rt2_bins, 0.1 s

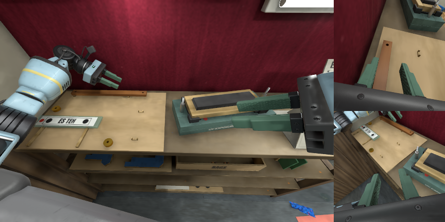R 389 -89 257, 28 77 -58, 94 -34 -1, 36. L 645 342 94, 15 -82 -55, -98 -18 -1, 42. Base. Camera 212 16 427, 67 14 -73, 20 -98 0

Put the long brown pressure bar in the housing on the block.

0 128 128 128 128 128 128 171 130 127 118 128 128 128 157 128 128 128
